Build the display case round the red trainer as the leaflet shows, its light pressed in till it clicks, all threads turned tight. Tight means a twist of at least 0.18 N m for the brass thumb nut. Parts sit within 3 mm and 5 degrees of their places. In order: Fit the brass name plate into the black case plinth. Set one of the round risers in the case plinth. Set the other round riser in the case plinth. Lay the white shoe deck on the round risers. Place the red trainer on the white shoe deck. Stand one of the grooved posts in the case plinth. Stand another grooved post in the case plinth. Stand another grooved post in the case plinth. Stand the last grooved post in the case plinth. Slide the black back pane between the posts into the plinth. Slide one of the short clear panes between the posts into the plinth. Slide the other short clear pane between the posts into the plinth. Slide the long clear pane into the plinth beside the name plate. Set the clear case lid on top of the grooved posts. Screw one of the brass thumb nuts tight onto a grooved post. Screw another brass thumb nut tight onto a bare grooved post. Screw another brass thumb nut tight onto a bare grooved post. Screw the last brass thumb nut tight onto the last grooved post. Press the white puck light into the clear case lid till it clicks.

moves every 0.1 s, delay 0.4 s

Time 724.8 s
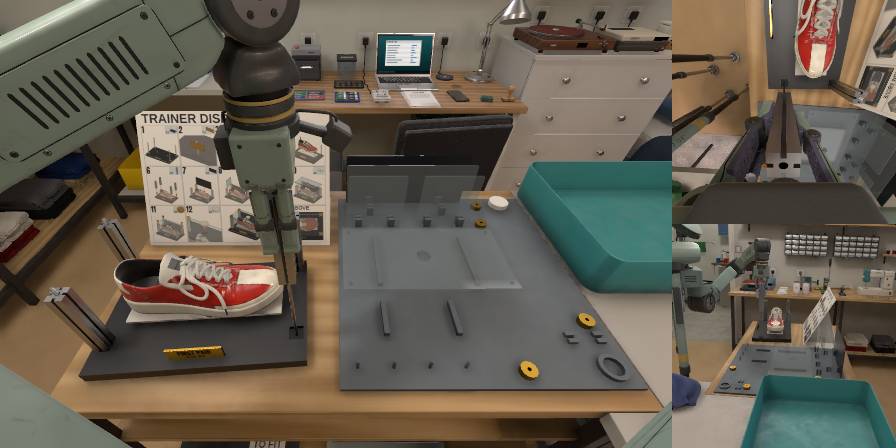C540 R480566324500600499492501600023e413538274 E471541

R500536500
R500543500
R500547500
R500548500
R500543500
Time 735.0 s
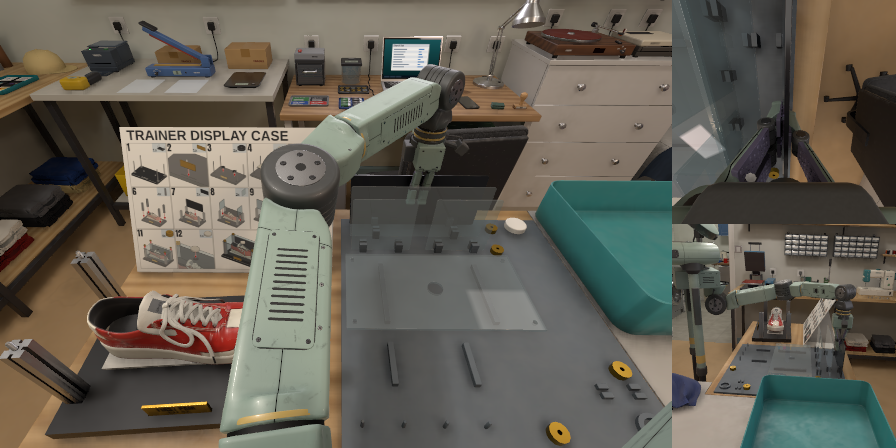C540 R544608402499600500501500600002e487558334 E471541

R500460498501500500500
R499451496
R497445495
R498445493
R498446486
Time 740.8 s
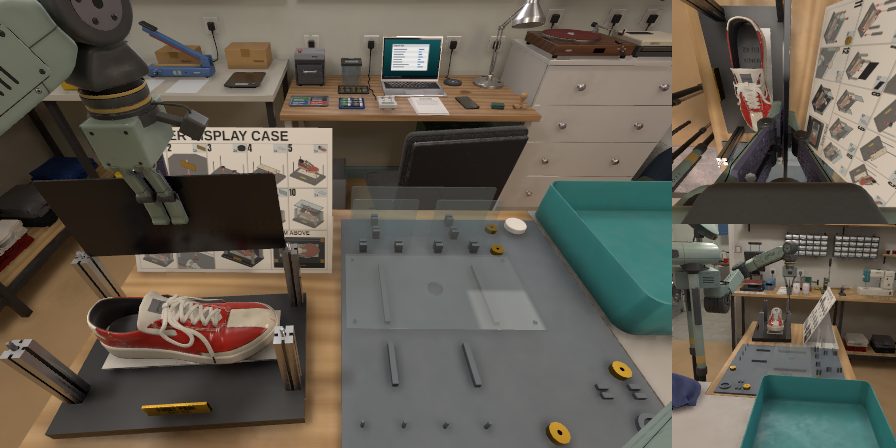C540 R439569338499600502494498600002e407544261 E471541

hold
hold
hold
hold
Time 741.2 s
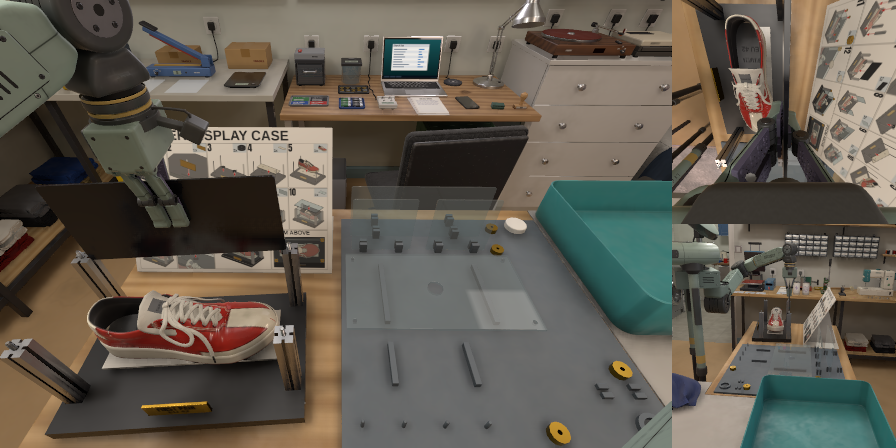C540 R439570338500600502494498600002e407543259 E471541

hold
R500499499
R499499499
R499500500
R499501500
R500501500
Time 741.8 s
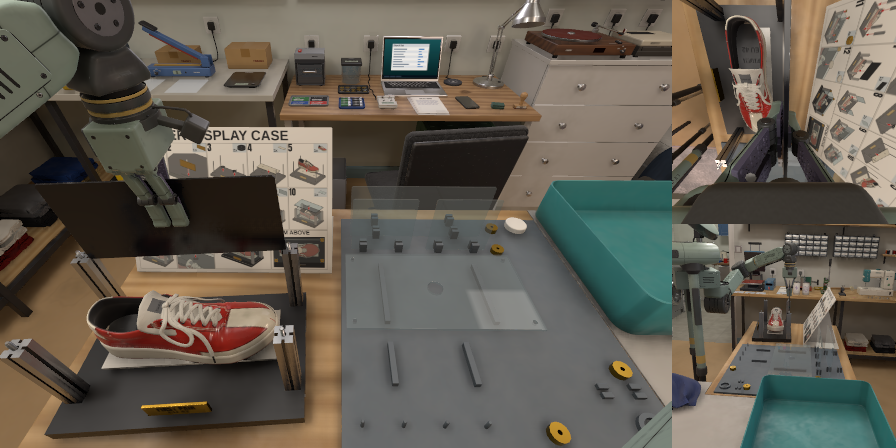C540 R439570338499600502494498600002e407543260 E471541

hold
R500500500
hold
hold
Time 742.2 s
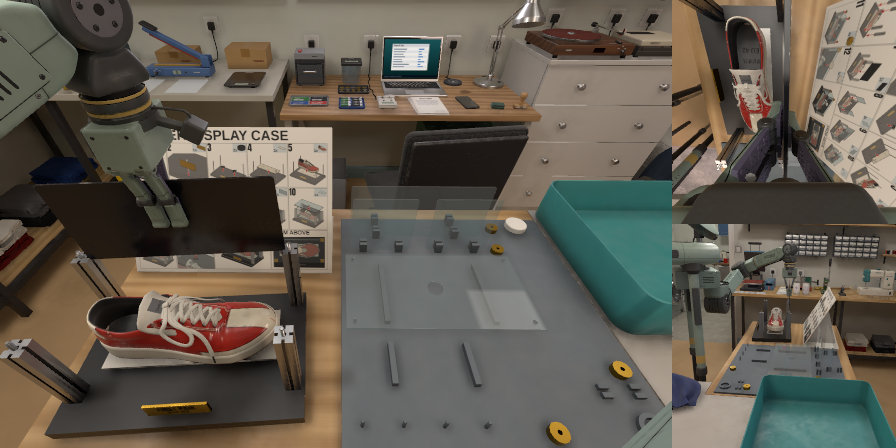C540 R439570338499600502494498600002e407543260 E471541

R500498500
R499497500
R499499500
R500501500
R500502500
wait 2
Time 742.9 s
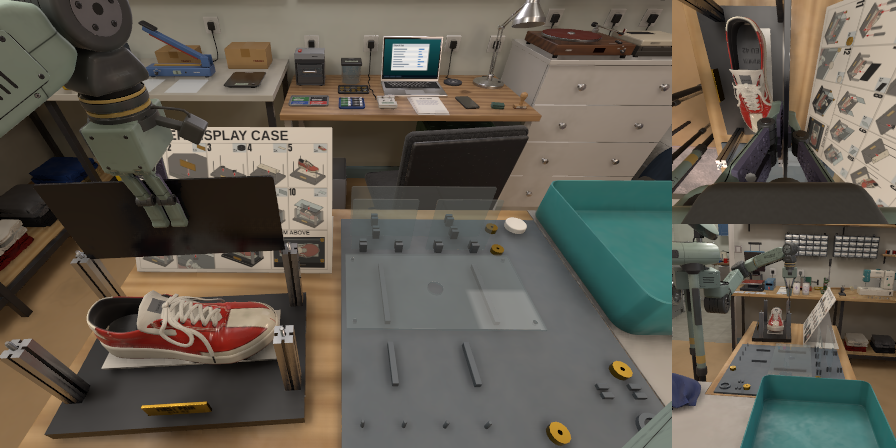C540 R438570338499600502494498600002e407543260 E471541

hold
R500500500
R500502500
hold
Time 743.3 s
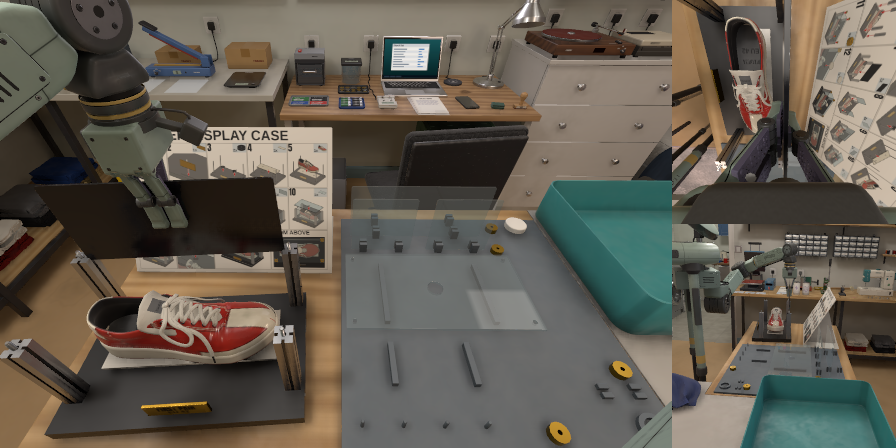C540 R438570338499600502494498600002e407544259 E471541

hold
hold
R500501500
R500503500
R500503500
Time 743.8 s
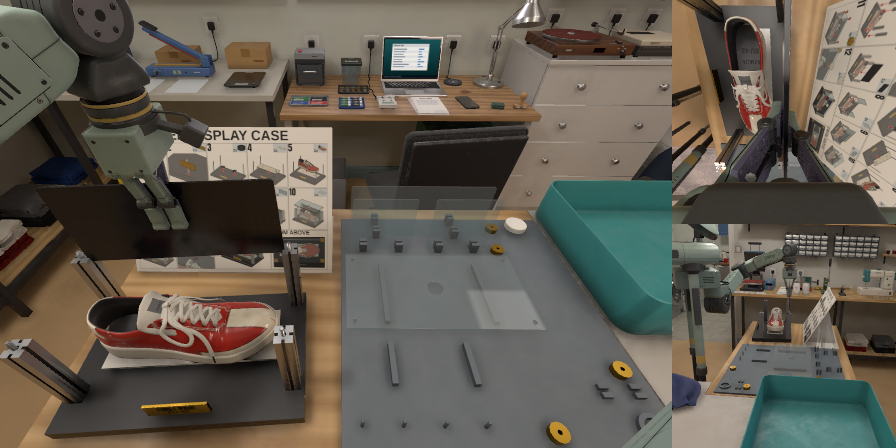C540 R438571338499600502494498600002e407544259 E471541

hold
hold
hold
R500512499
R501526500e497504492
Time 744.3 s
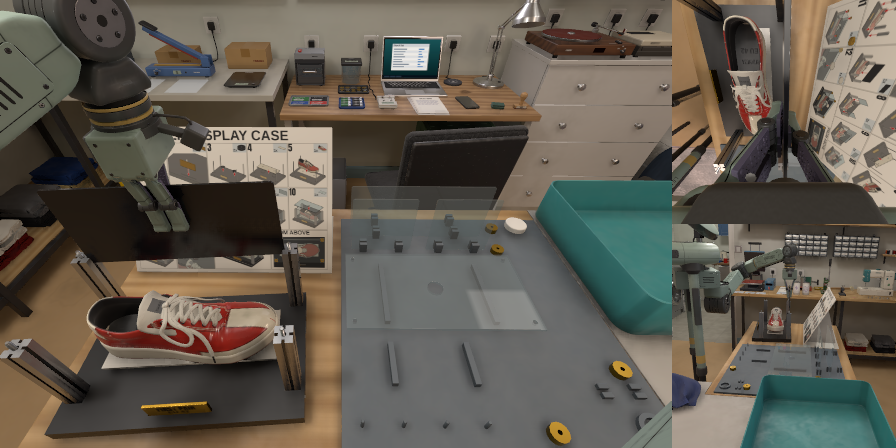C540 R438572338499600502494498600002e407545259 E471541

R500540500e497503488
R500545500e495510491
R500546500e493518495
R500542500
R500532500
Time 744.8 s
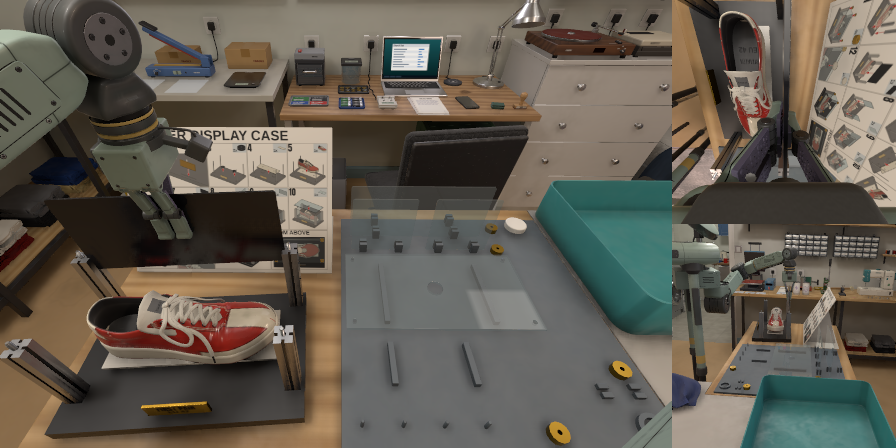C540 R438580338499600501494498600002e406546257 E471541

R501521500
R500513500
R500509500
hold
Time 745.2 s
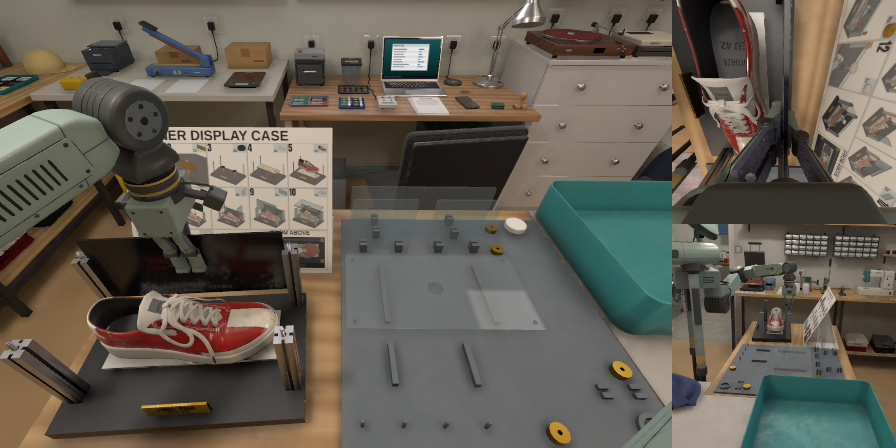C540 R438599338499600501494499600002e403553255 E471541

hold
hold
R500500500
hold
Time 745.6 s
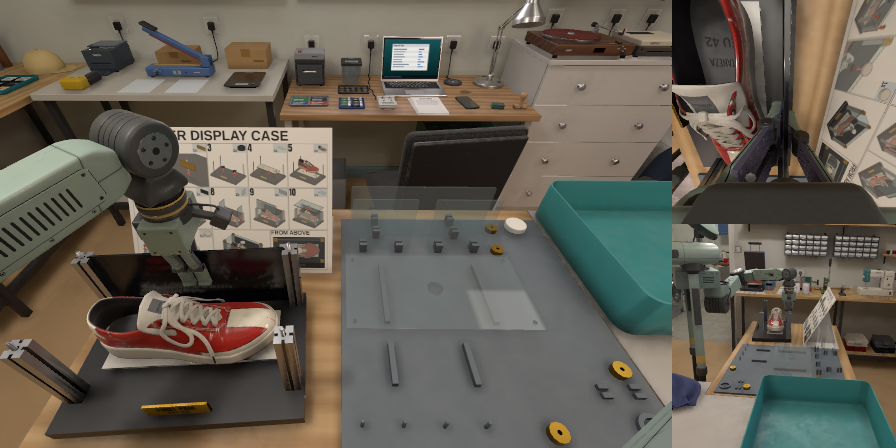C540 R438605338499600502494498600002e403556255 E471541

hold
hold
R500500500500500500510
R500500500500500500507
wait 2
R500494500
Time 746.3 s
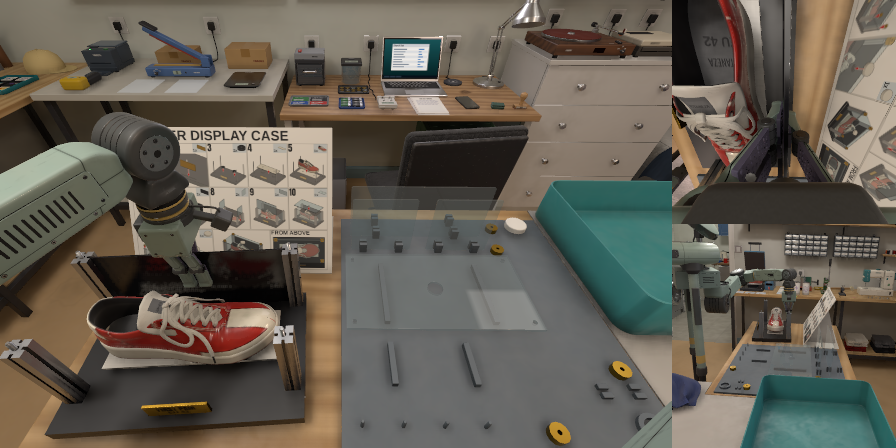C540 R438605338499600502494498600002e403556255 E471541

R500482500
R500468500
R500456500
R500449500
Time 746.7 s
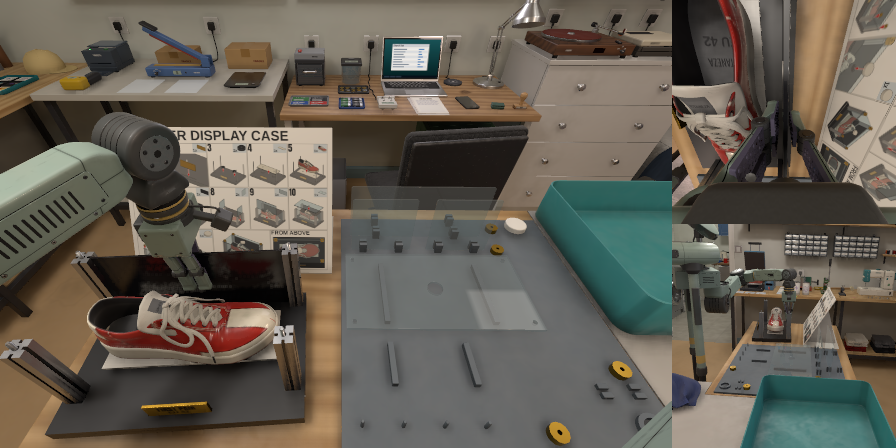C540 R438605338499600502494498600013e403556255 E471541

R502446501
R508446504
R515448507
R524452512499500500505
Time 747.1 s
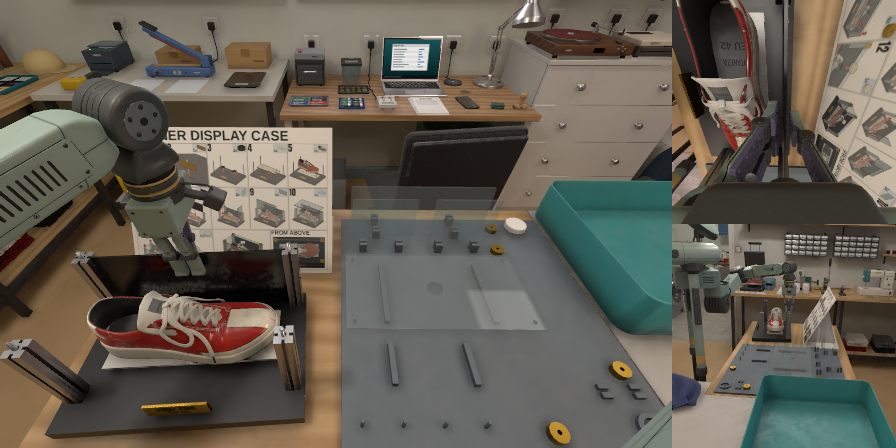C540 R438590338499600502494498600013e405547256 E471541

R532461516499501500500
R541470520
R546481522500501500500
R548490524500501500500e522492539
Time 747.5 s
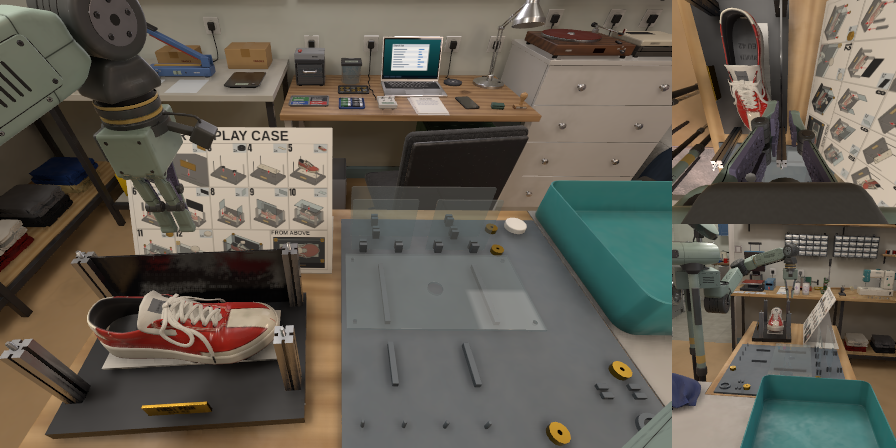C540 R442569340499600502494498600013e410539260 E471541

R550496525e521500544
R550500525500501500500
R551501524500502499500
R550500524e529502538
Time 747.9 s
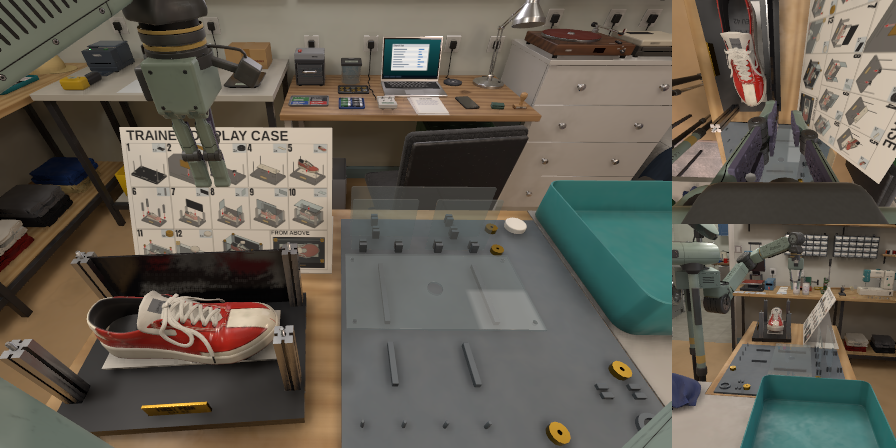C540 R458556347499600501495499600018e419529273 E471541

R550500524e531507541
R550502525500501500500
R550502524
R549505523501501500500
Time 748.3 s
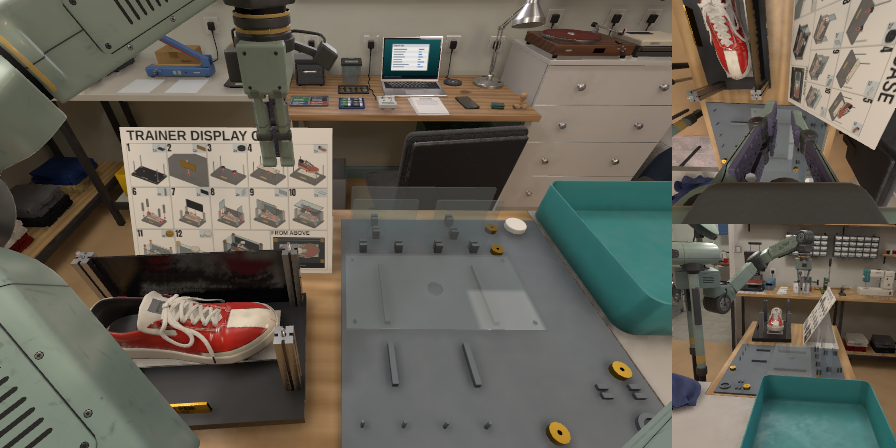C540 R479555358499600500497500600018e429528291 E471541

R548512523501501499500
R544524522500502499500
R536536519
R526542513
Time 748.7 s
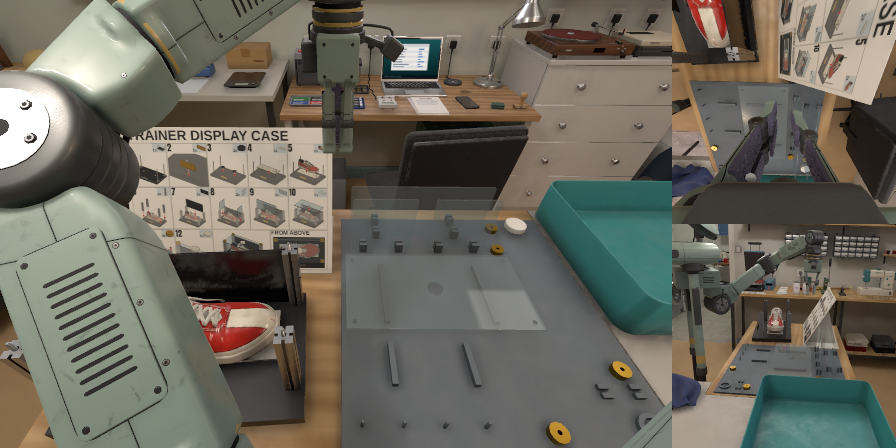C540 R503555370499600500498500600018e449529310 E471541

R514541507
R506534503
R501523502
R500513501
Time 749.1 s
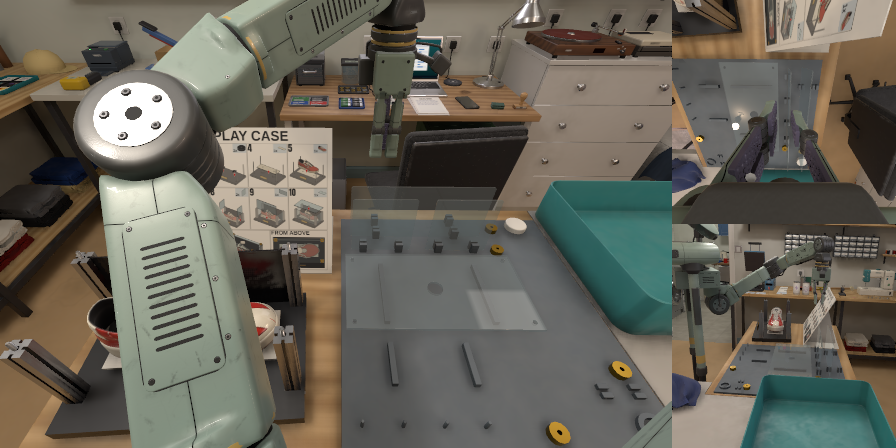C540 R519564377500600499500501600018e459533318 E471541

hold
hold
hold
hold
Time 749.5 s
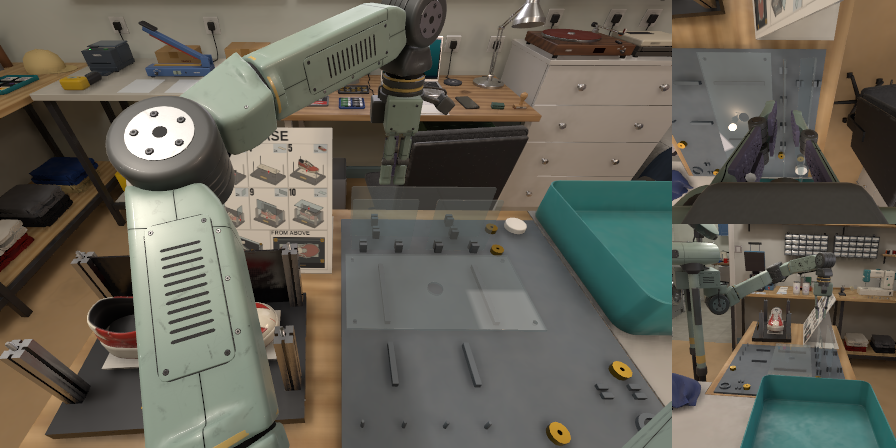C540 R523579380500600500500500600018e458539321 E471541

hold
R500499500
hold
hold
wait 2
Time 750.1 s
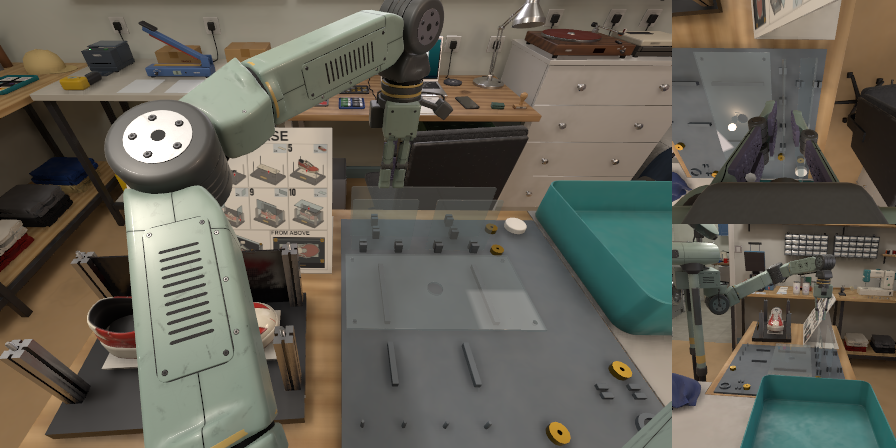C540 R523580380500600500500500600018e458540321 E471541

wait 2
R499511499500500500497
R499523499501500500497
R498534499
R499538498
R499538499
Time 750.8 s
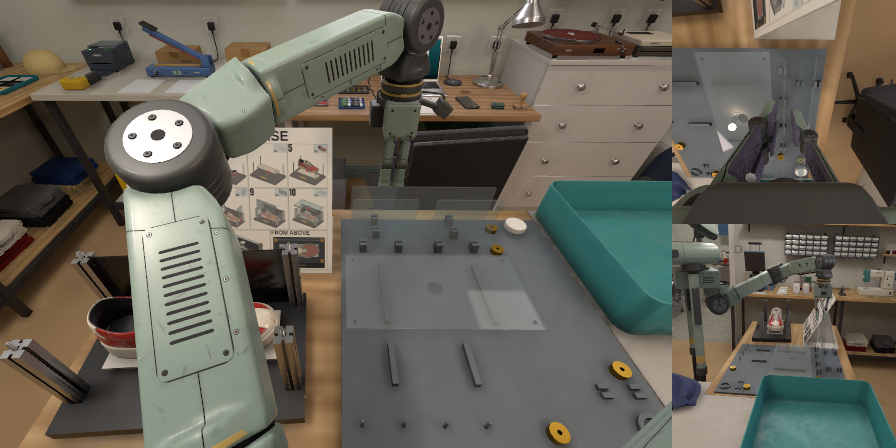C540 R523580380500600500500500600018e458540321 E471541

R500534500
R500526500
R501516500
R500507500
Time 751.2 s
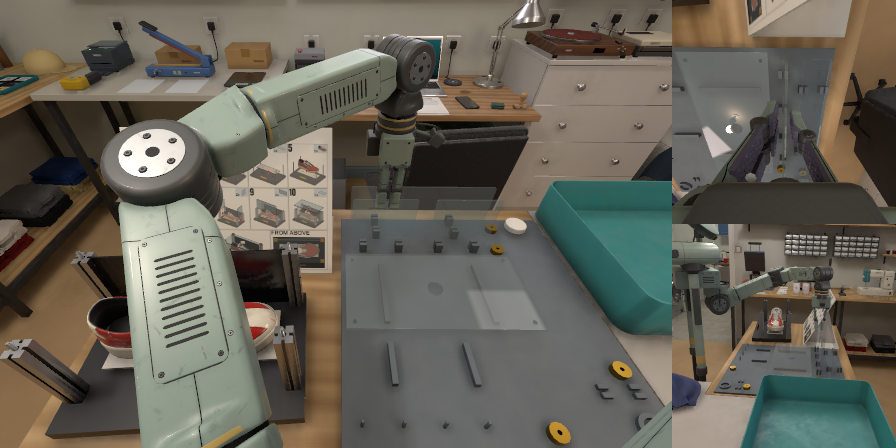C540 R523596379500600501501499600015e453547322 E471541

hold
hold
R500500500500500500485
hold
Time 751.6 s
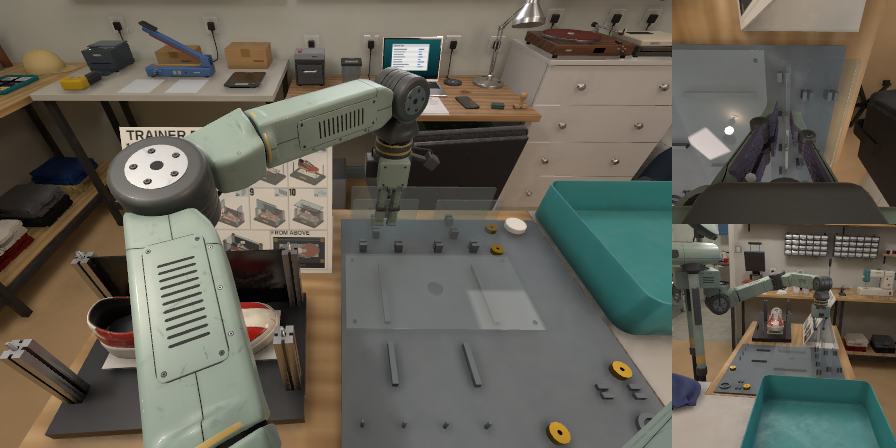C540 R523604379500600501501499600015e452550323 E471541

hold
hold
hold
hold
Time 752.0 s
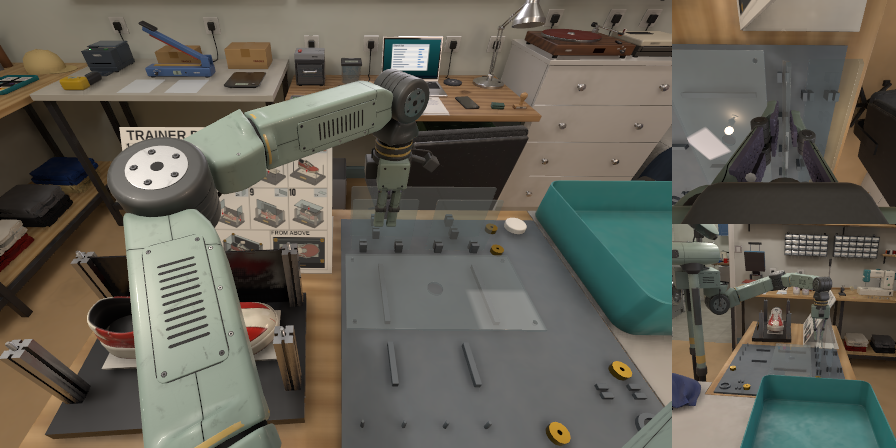C540 R523604379500600501501499600011e452550323 E471541

R500487500
R500473500
R500459499
R500451498
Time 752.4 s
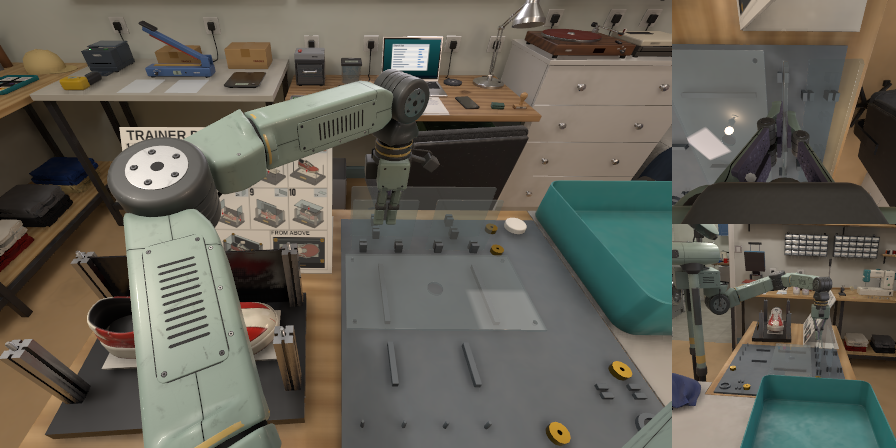C540 R523605379500600501501499600002e452550323 E471541

R500446495500499501500
R500445492500498501500
R500445485500496500500
R499450478500494500500
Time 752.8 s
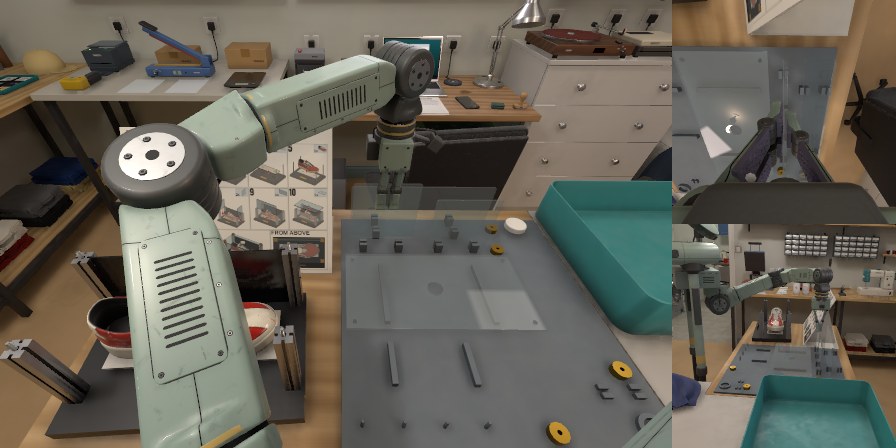C540 R523589379500600501500499600002e454544321 E471541

R499462466500491500500e493483486
R499476455499489500500e484493487
R494488449499486500500e476494482
R489495446499484500500e470499481
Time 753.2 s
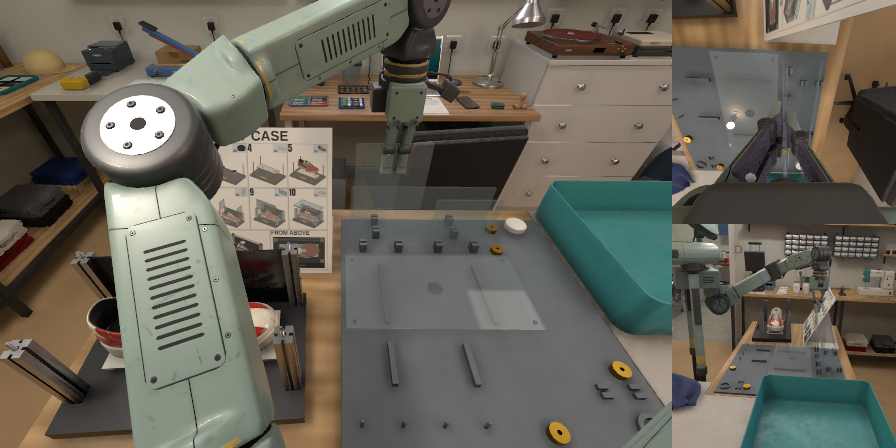C540 R523569374500600501496499600002e457535318 E471541

R481500447499482500500e466505481
R473501451499481500500e463504475
R465501458498480500500
R459500463498480500500
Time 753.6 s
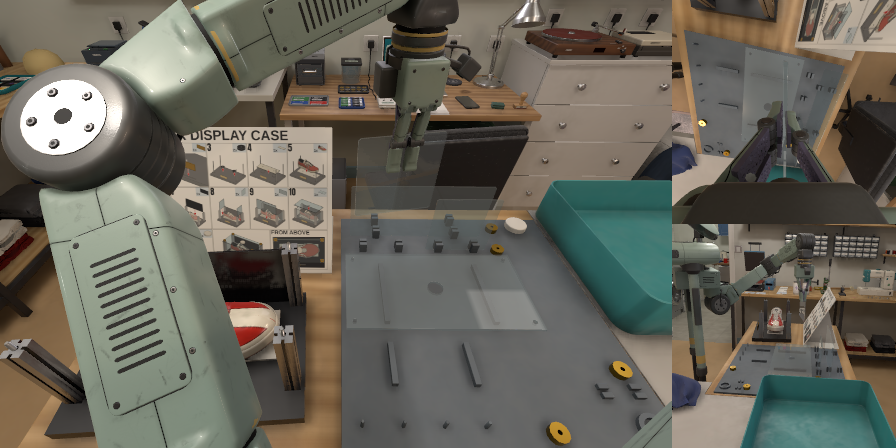C540 R521559352500600502476498597002e447530309 E471541

R453500469499480500500
R450501474499480500500
R447501477499480500500
R445501481499481500500e470508449
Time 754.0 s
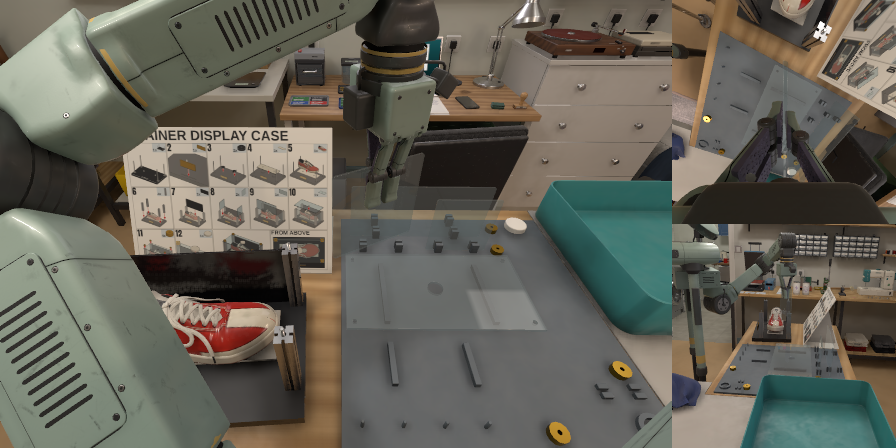C540 R509559335500600501453499588002e435530300 E471541

R445500485499483500500e475508450
R444500487499483500500
R444500490500483500500
R444501492500483500500e488507455
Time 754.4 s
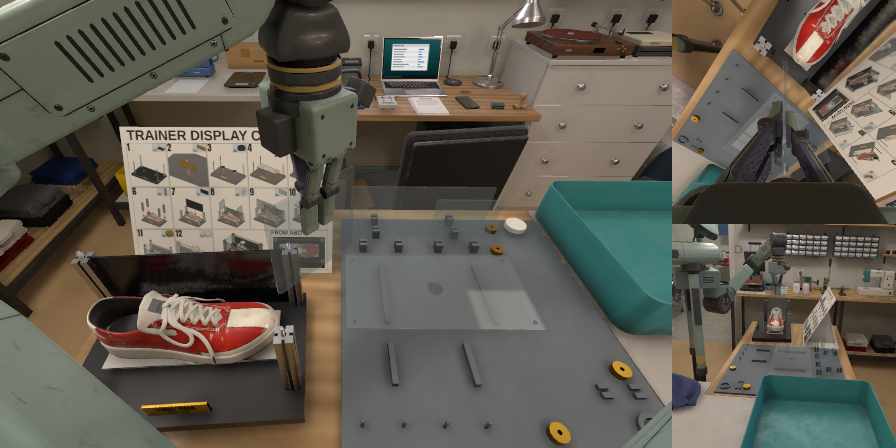C540 R488559324500600501430499571002e420533281 E471541

R443501494500484500500e494500453
R443500495500484501500e496502461
R444500497500484501500e499501467
R442501498500485501500e500501472
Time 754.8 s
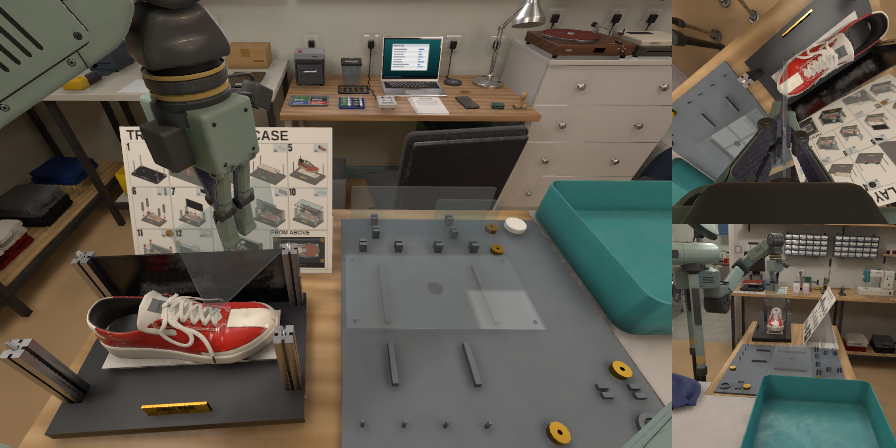C541 R462559319501600501413500549002e409538256 E471541

R442500499500485500500e501500478
R444500500500485500500e506492479
R442500501500485501500e506491484
R444500500500486501500e503496492
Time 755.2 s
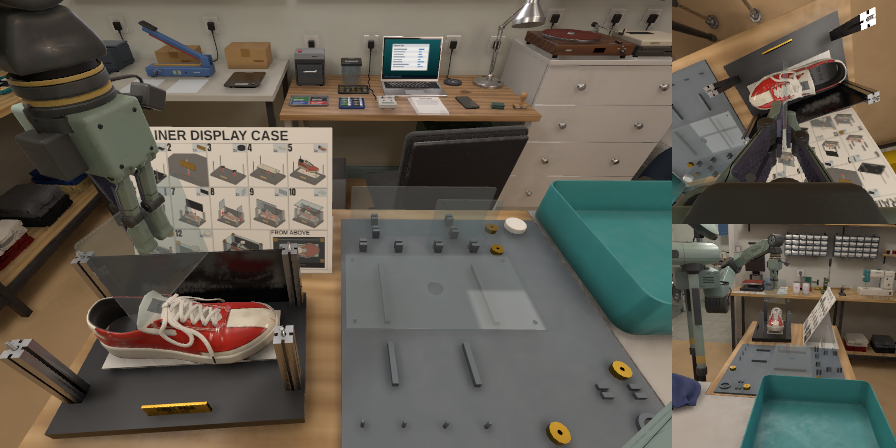C541 R441559317500600500405500530002e408539244 E471541

R450501501500488501500
R458501501500490501500
R469500501500492501500
R481500501500495501500
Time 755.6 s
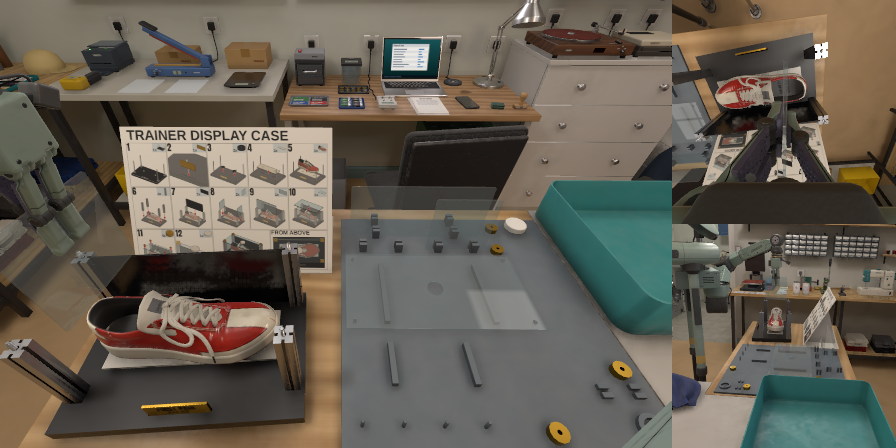C540 R417559317501600500400501509002e410537236 E471541

R492501501500498501500
hold
hold
hold
